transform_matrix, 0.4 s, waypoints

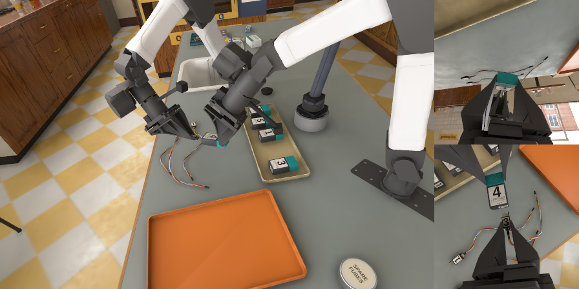R 363 -130 909, -19 57 -80, 81 55 20, 15. L 298 -47 901, 48 -39 -78, 80 57 20, 37. Camera 579 402 1341, -37 -66 -65, -81 57 -12
right matrix: -0.554 0.810 -0.191 0.363 0.610 0.551 0.569 -0.130 0.566 0.199 -0.800 0.909; gripper: 0.015
left matrix: -0.369 0.795 0.481 0.298 0.722 0.572 -0.391 -0.047 -0.586 0.203 -0.785 0.901; gripper: 0.037

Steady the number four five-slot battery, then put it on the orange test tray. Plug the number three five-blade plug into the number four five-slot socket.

right matrix: -0.554 0.810 -0.191 0.359 0.610 0.551 0.569 -0.125 0.566 0.199 -0.800 0.907; gripper: 0.005
left matrix: -0.370 0.795 0.481 0.298 0.721 0.572 -0.391 -0.047 -0.586 0.202 -0.785 0.901; gripper: 0.028
